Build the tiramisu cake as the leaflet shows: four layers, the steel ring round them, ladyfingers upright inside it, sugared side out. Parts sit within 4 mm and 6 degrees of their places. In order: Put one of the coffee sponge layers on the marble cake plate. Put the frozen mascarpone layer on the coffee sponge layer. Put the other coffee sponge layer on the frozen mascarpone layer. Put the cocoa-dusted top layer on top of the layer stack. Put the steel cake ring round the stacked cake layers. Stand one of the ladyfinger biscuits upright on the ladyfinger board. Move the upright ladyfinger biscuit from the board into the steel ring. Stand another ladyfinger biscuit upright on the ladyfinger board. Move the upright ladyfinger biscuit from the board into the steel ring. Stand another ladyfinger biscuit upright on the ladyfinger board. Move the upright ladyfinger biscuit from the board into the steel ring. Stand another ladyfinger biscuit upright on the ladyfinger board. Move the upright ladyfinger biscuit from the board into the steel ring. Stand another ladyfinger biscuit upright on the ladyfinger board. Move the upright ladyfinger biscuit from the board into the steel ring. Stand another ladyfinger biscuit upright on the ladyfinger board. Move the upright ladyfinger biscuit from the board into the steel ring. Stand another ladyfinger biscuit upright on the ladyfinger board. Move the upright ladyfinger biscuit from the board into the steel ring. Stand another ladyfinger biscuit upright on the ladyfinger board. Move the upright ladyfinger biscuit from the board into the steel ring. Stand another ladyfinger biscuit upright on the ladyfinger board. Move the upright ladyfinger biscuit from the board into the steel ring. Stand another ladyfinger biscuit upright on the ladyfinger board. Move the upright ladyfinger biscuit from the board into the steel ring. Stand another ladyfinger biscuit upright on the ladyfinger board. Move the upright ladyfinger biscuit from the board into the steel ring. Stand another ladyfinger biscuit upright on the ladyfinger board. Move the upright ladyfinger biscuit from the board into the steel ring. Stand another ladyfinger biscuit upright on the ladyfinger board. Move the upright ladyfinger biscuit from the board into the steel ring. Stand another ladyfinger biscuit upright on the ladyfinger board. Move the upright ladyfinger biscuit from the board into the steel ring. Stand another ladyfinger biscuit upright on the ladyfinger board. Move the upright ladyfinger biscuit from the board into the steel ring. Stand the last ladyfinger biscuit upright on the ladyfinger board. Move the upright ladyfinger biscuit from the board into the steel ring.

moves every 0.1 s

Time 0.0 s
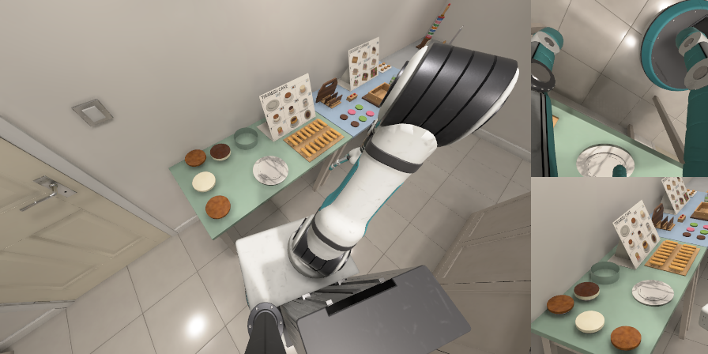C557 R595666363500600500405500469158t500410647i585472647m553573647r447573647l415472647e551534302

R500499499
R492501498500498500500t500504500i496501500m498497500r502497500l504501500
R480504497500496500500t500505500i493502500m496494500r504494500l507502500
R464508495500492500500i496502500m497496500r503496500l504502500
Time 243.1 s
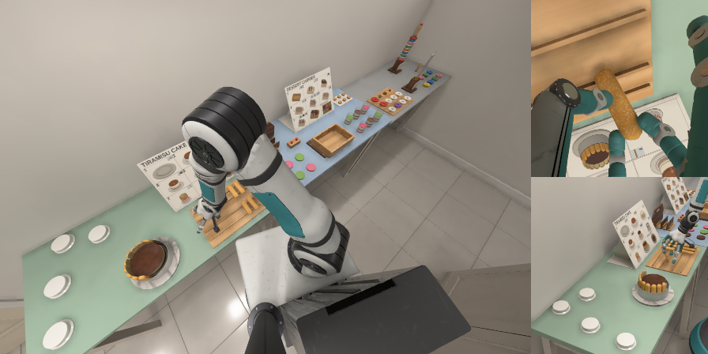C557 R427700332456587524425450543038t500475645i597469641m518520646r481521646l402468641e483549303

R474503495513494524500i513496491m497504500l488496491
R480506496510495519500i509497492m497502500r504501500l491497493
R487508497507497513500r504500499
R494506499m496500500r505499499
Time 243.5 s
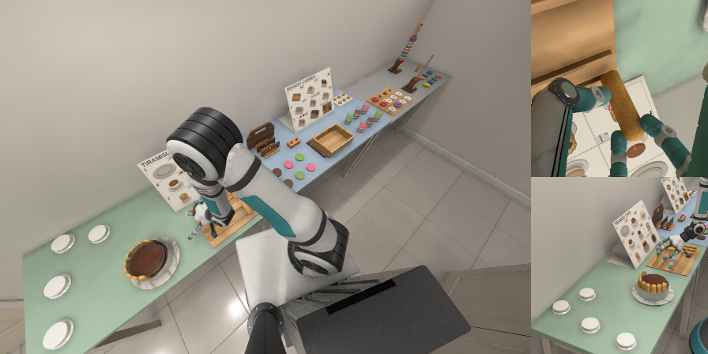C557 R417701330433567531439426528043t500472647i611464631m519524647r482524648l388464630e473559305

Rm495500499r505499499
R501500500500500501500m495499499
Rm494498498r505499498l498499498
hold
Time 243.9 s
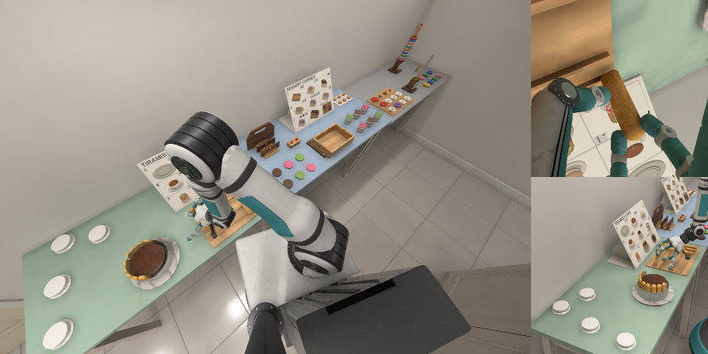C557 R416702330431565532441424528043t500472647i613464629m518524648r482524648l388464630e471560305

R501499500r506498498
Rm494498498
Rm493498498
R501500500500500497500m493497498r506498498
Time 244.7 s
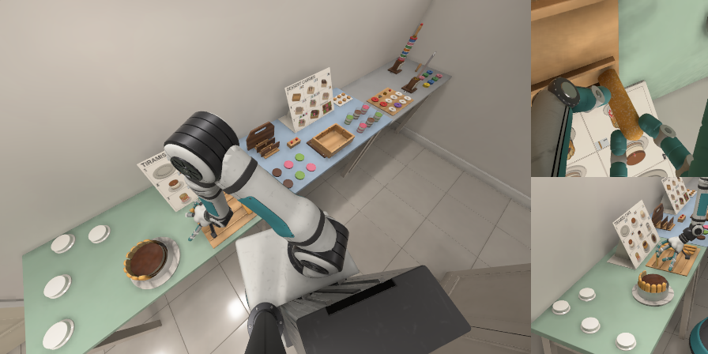C557 R416704330435570531436428527041t500472647i613464629m518522646r482523647l387463629e471560305

R501503499t500498500m493500498r507500498
Rt500496500m495503498r506502498
R502501499t500498500m494501498r507501498l499500500
R503502499t500496500m496503499r505503498l500500501
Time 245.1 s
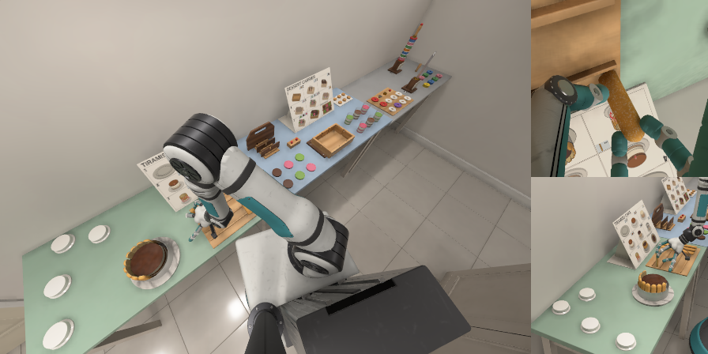C557 R417705330435569531436428527046t500469647i613464629m518525646r482525647l387463629e471561305

R504503499t500498500m495502499l500500501
R504503499t500495500m498504499r503504498
R504503498t500493500m500506499r500506498
R504503498m502506499r499505499l499500499
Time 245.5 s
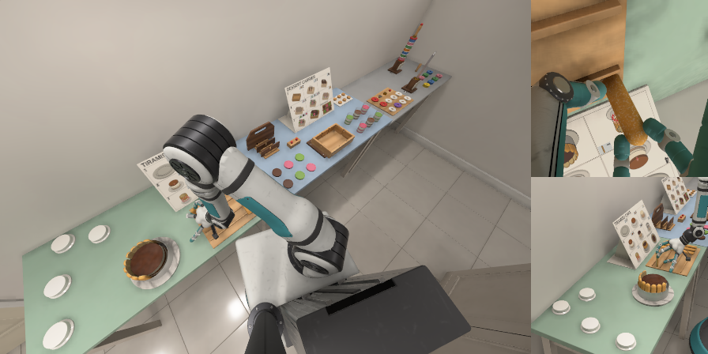C557 R418706330435569531436428527057t500464647i613464629m519531646r481531646l389464630e470562305

R503502499r498504500
Rm502503500
R502499499m503500501r497500501
Rm503498501r497498501
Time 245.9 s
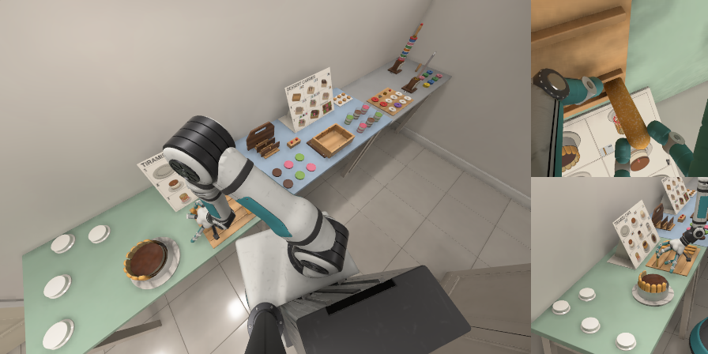C557 R418707330435570531436428527065t500460647i613464629m521535646r479535646l389464631e470562305

hold
R501499500
Rm500499500
hold
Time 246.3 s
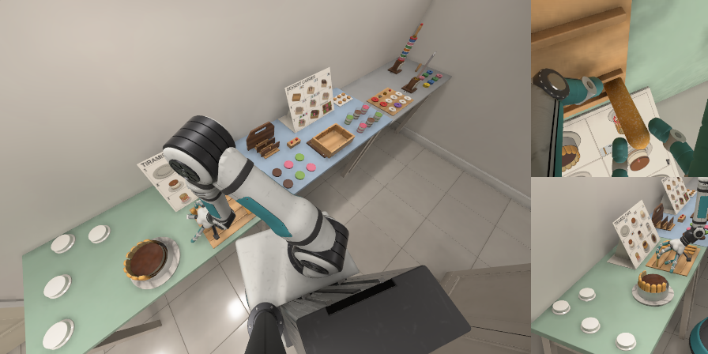C557 R418707330435570531436428527064t500460647i613464629m523533646r477533646l389464631e470562305

Rt500499500m501500500r499500500
R500496500498500496500
R498493501496501492500
R495490502492501487500
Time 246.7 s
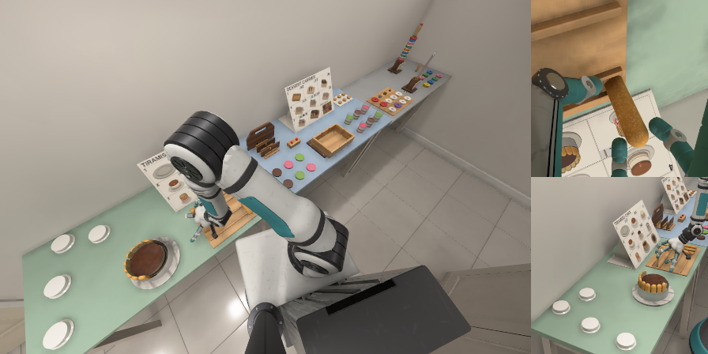C557 R418706330442576528430435531066t500459647i613464629m524533646r476533646l389464631e472559304

R494489502489500481500
R493488504489500478500
R492489505489501477500
R491490504489501477500t500504500m498498500r502498500
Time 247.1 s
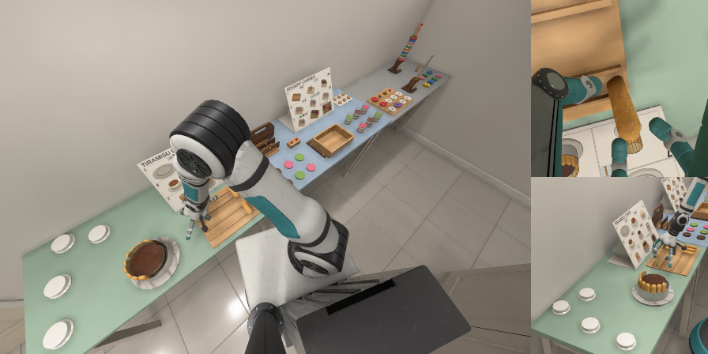C557 R415702331469594514415466540066t500459647i613464629m524533646r476533646l389464631e478553302

R490491505488500476500t500507500m496495500r504495500
R491493505490500477500t500510500m494493500r506493500
R493495503493500483500t500506500m494491500r506491500
R496497502496500489500t500506500m497496500r503496500
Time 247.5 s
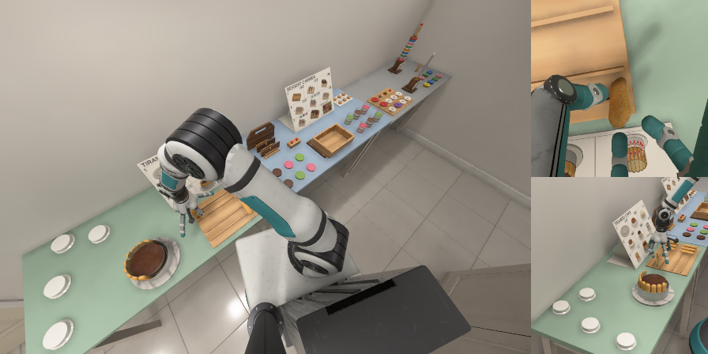C557 R412700332498600501409497542046t500469647i613464629m518525647r482525647l389464631e474558304

Rt500505500m497496500r503496500
Rt500505500m497496500r503496500
Rt500506500
Rt500505500m497496500r503496500
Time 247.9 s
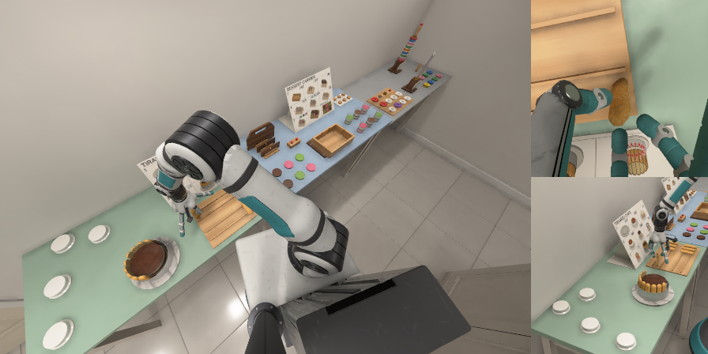C557 R412700333500600501409500542035t500476647i613464629m515521647r485521647l389464631e472559305

Rt500506500m497496500r503496500
Rt500506500m497496500r503496500
Rt500506500m497496500r503496500
Rt500506500m497496500r503496500
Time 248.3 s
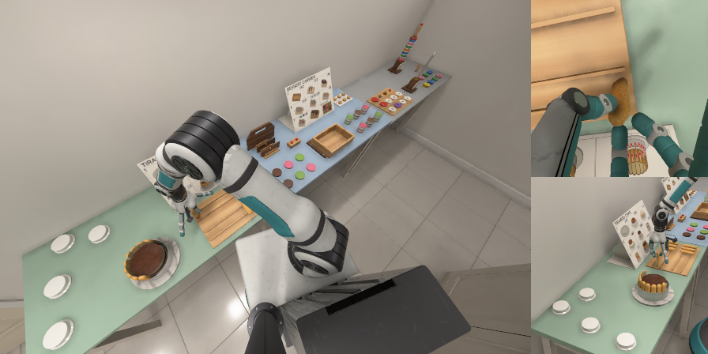C557 R412700333500600501409500542023t500483647i613464629m512517647r488517647l389464631e472559305

Rt500506500m497496500r503496500
Rt500506500m497496500r503495500
Rt500506500m497495500r503495500
Rt500501499m496495499r504495499
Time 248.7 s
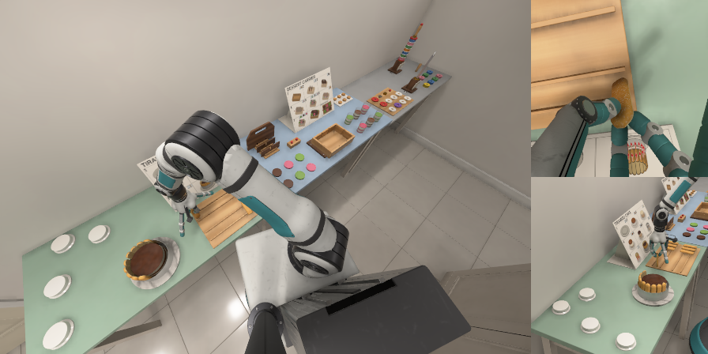C557 R412700333500600501409500542013t500488648i613464629m510513648r491513648l389464631e472559305

Rt500504497i500500501m498497498r502497498
Rt500508495i498500502m497496496r503496496l501500500
Rt500512493i494502505m497495495r504494495l504501504
R501495497500501500500t500510494i494502505m497494496l506502505
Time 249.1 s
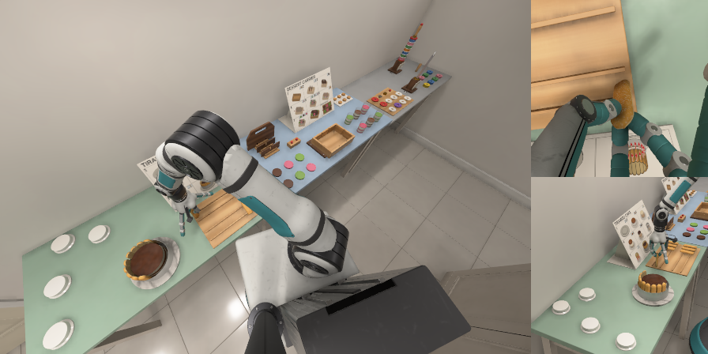C557 R412700333500600501410500543011t500489646i609464632m508512646r492512646l392465634e472559305

R499488494t500509495i494502505l506502505
R495482484499503500500i494502505r503493496l505502504
R489478466499507500500i494502505l505502504
R483475452500510500500i494502504
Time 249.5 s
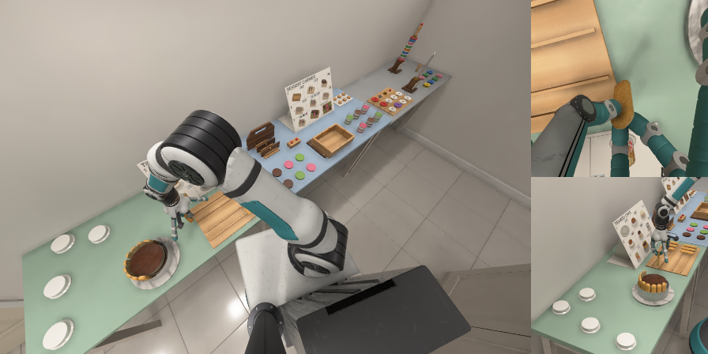C557 R408692322500600500413500549011t500489646i603467638m508512646r492512646l399467639e474555300

R480475445500511500500i494502504m498494497r502493497
R480477443499512500500i493502504
R480478443499512500500i493502504
R479478443499512500500i493502504m498493497
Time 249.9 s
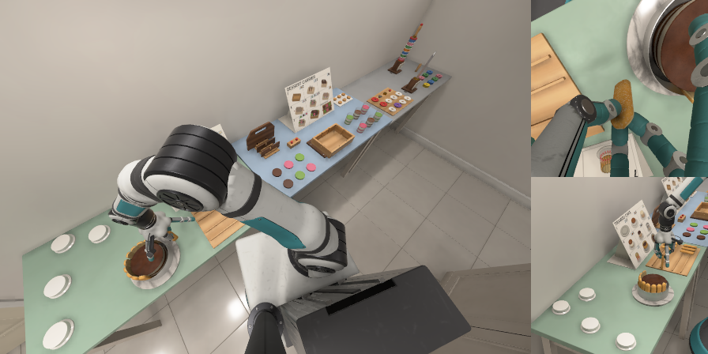C557 R398682298500600500423500564011t500489646i595469642m508512646r492512646l400468640e474552288

R479480442499512499500i494502503
R479484442499513499500
R479490442499513500500
R482498450499512500500
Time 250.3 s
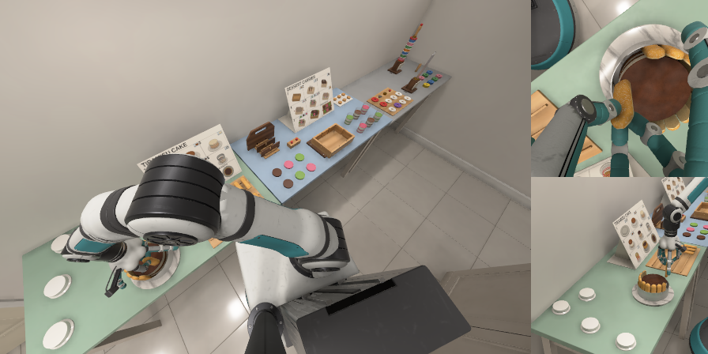C557 R389677273501600499437501578011t500489647i590471645m508512646r492512646l400468640e472553277

R488508466499508500500
R494512483499504500500
R498507494
Rm499493497
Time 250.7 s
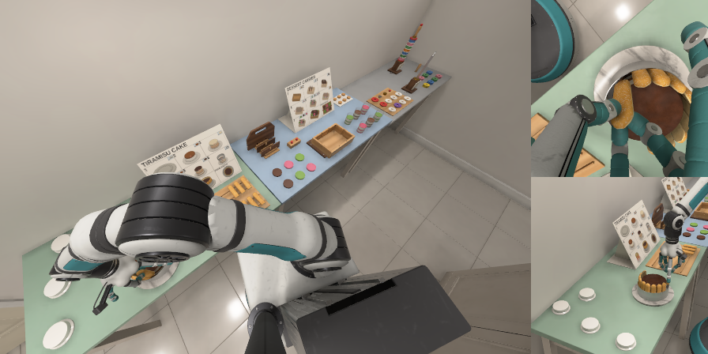C557 R386680266502600499442502581011t500489647i590471645m508512646r492512646l400468640e468557273

R502499501499500501500
hold
hold
R500502500501500499500
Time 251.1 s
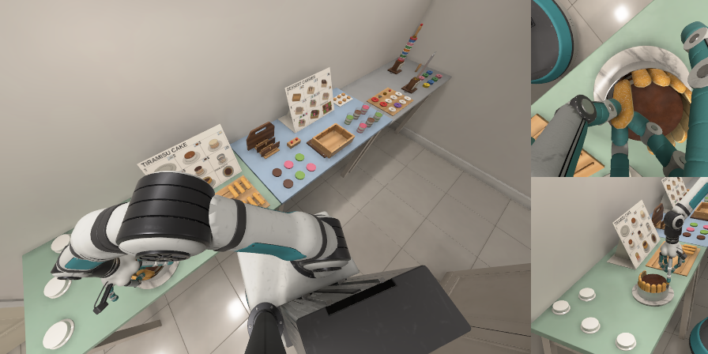C557 R386680266501600498442502581011t500489647i590471645m509512646r492512646l400468640e468557273

R499506501502500499500r501492496
R499509501502500499500
R499510502
R499512502
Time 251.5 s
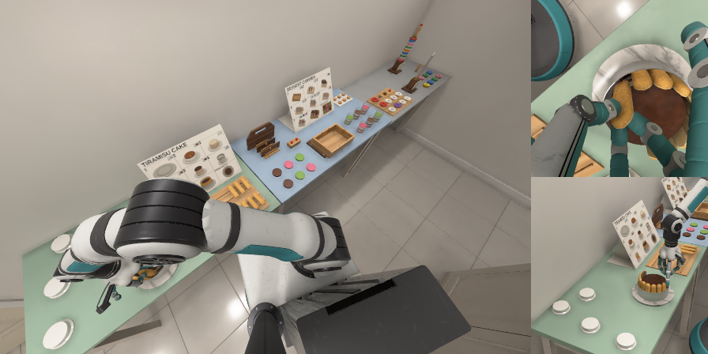C557 R385684267503600500442502581011t500489647i590471645m508512646r491511646l400468640e466560272

R500514501
R501515500499500500500
R501515500498500499500
R500516500
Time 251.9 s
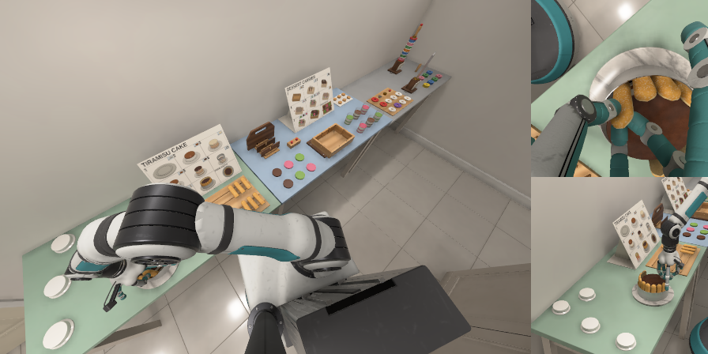C557 R385692267504600498442504581011t500489647i590471645m508512646r491511646l400468640e463564273

R500516500
R501513499m500493498
R501509499501500501500
R501506500
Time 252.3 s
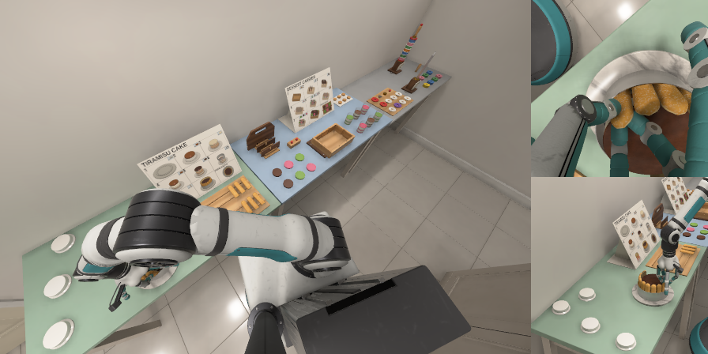C557 R385697266504600499442503581011t500489647i590471645m509512647r491511646l400468640e460567272

R501503500501500501500t500507496m500495498r501495498
Rt500503499m500498499r500498499
Rt500499500m500501500r500501500
Rm501501500r499501500
hold
Rt500499500m501501500r499501500
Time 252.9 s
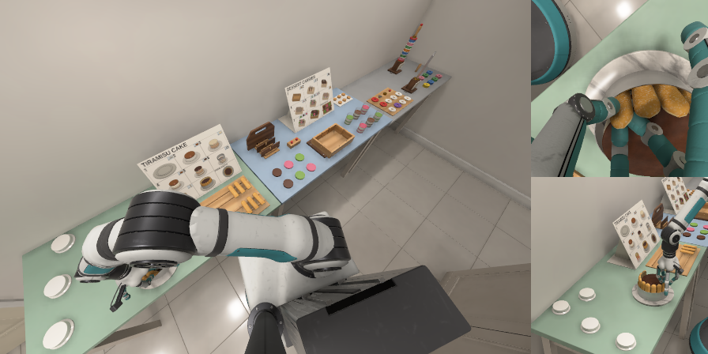C557 R385698267503600500442502581014t500487647i590471645m509513647r491513646l400468640e460568272

R501500500t500497500m503503500r498502500
Rt500492499i508498496m504505500r496505500l496499497
Ri515495491m503504500r497504500l492497493
Ri516495490m501502500
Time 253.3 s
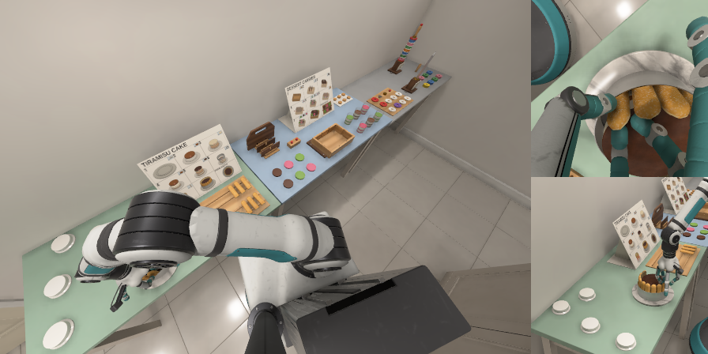C557 R385698266503600500442502581025t500480646i597469641m512517646r488516646l398467639e460568272

Rt500499500i514495490m500499500r500500501l494498495
Ri509497493
Ri506498495m500499500l495498496
Rl490497491
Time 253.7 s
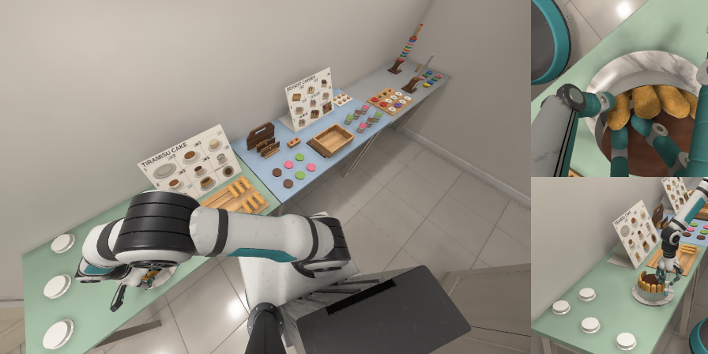C557 R385698266503600500442502581025t500479646i611464631m512516646r488517647l395466636e460568272

Rl492497492
R502497500t500498500m501502500r499501499l496499497
R502488500t500495500i501500499m503505500r497504499l496499496
R502478501t500492500m505507500r495507500
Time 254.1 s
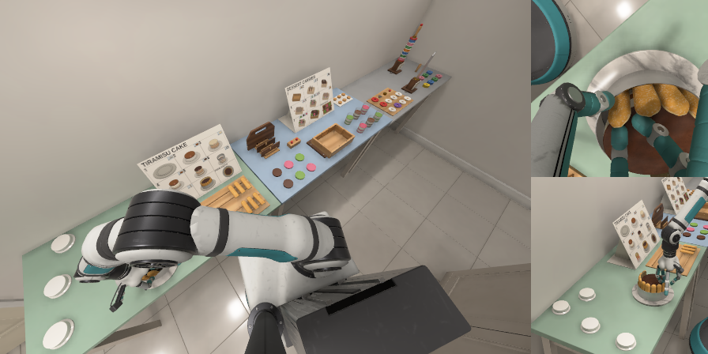C557 R385696266503600500442502581029t500477646i612463630m513518646r487517646l389464631e461567272

R504476506t500490500m506509500r493509500l498499498
R508481513500499498500t500489500m506509500r493509500
R518490527500498496500i502499498
R526498540499498494500t500496500
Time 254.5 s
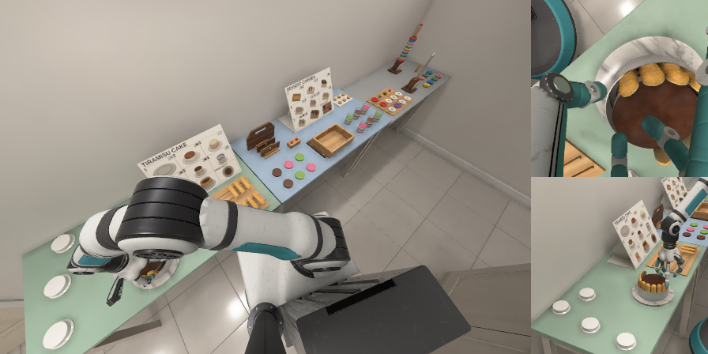C557 R389689273506600500441503580053t500465646i611464631m520528646r480527646l387463629e465561275

R530503549498498493500
R532506551498497492500i500500499
R533507551498498493500
R533507551497499493500i501500499
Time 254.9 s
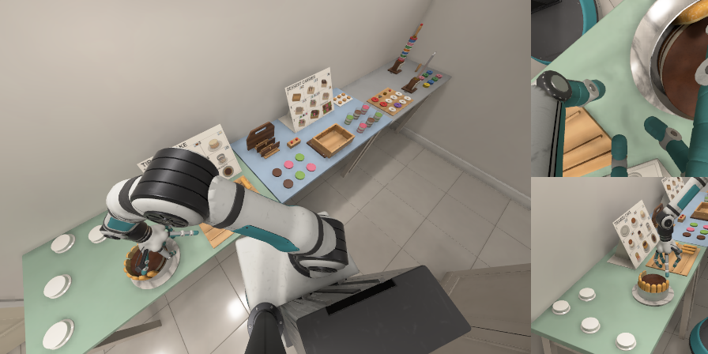C557 R403691294516599497439513578056t500464646i611464631m521529646r479529646l387463629e467559286

R532507551496499493500i502499498
R532508551496499493500i502499498
R532509551495500494500i503499497
R532509551494501494500
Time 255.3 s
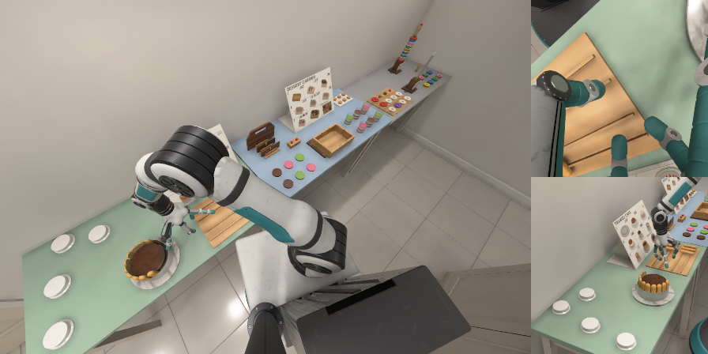C557 R415694313524597491440523576056t500464646i610464631m521529646r479529646l387463629e468561300

R531508551494501495500
R532509551494501495500
R532509550493502496500
R532509550492502497500
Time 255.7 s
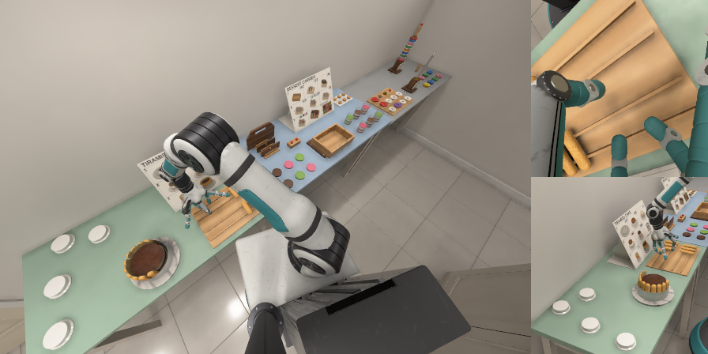C557 R430699338532592478444537574056t500464646i611464631m521529646r479529646l387463629e471567315

R531509551492502498500
R531510550492502498500
R531510549492502499500
R530509546492502499500
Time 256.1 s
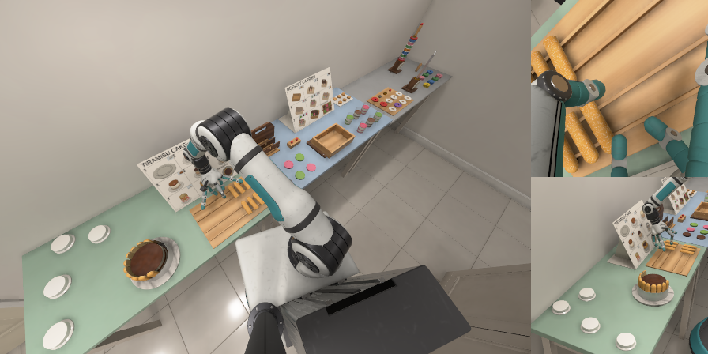C557 R444703360533588465447548570056t500464646i611464631m521529646r479529646l387463629e476577331

R525507536493501500500
R517505525495500500500
R509501512
R503500503500500500500
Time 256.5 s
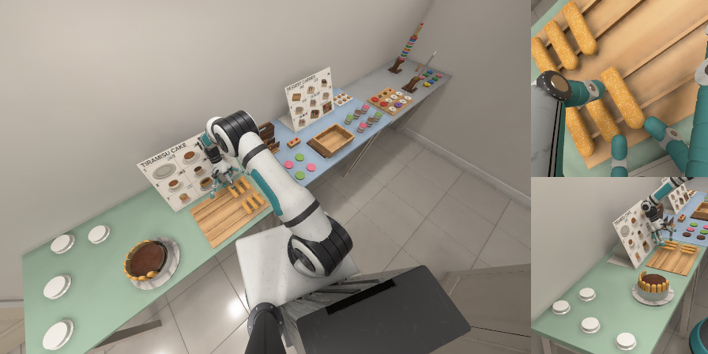C557 R451706371533584458448554566056t500464646i611464631m521529646r479529646l387463629e480585339

hold
hold
R503504495
R504510491501500500500
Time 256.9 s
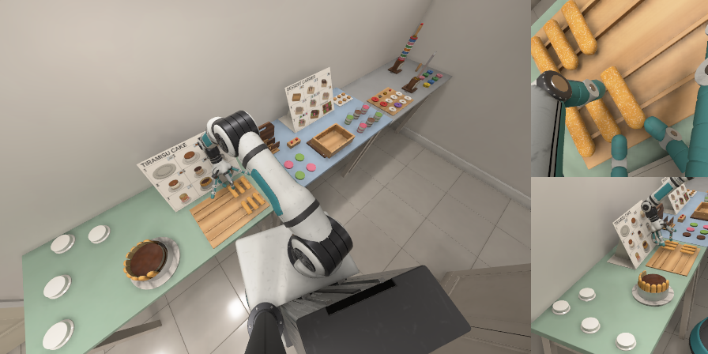C557 R451707370533585458448553567056t500464646i611464631m521529646r479529646l387463629e480585339

R504511492
R503509495
R502507498
R502504499t500501500m499499500r501499500
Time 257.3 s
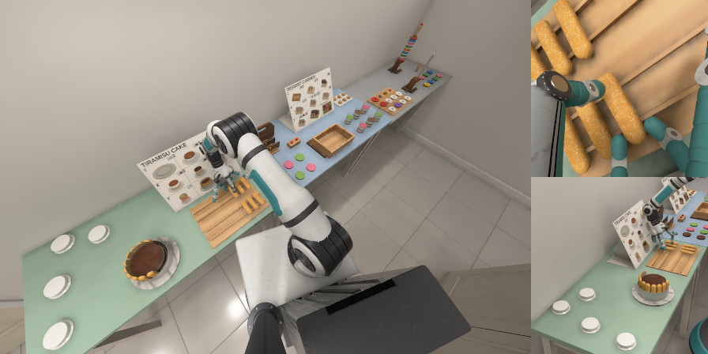C557 R452711368533585458448553567056t500464646i611464631m521529646r479529646l387463629e479586339

R501502500i502500498m500499500r501500500
Rt500504499i500500499m498497499r502498499l502501501
R500501500t500505498i497501503m497496499r503497499l505502504
R500501500t500504499i496501503m498497499r502498500l506502505
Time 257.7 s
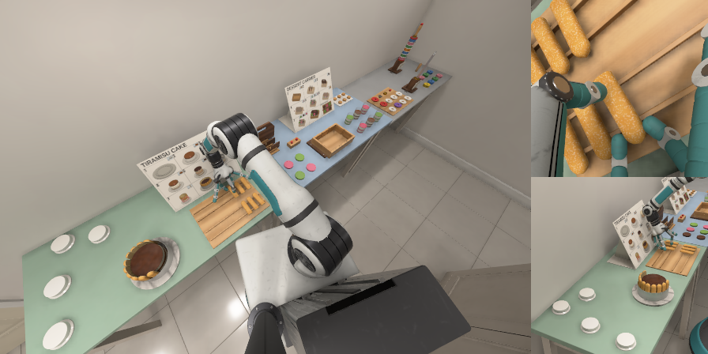C557 R452712369533585459448553567050t500467645i608465633m520526646r480527645l390464631e479587340

R500500500i496501503r502498500l506502505
R501500500t500502500i496501503m498498500r502498500l506502505
R501499500t500502500i494502504l506502505
R501498500t500502500i494502504m497498500l506502504
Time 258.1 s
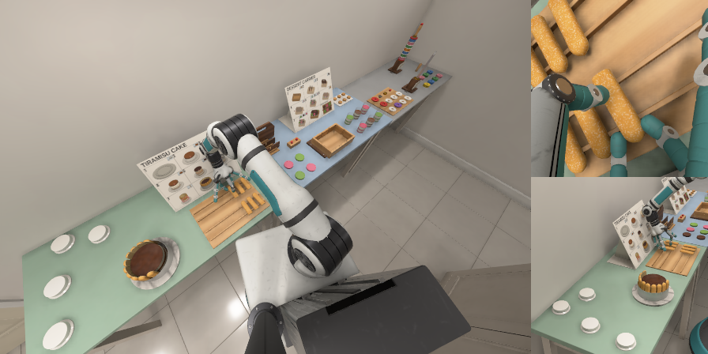C557 R452713369533585459448553567045t500470645i603466637m519524646r481524646l397467637e479588340

R501492499500500501500t500502499i495502503m497498499r503498499l506502504
R499485496502499502500t500502499i495502503m497498499l505502503
R495484488508497507500t500502500i495502503m497498499r503498499l505502503
R489486480514495512500i495501503l505501502
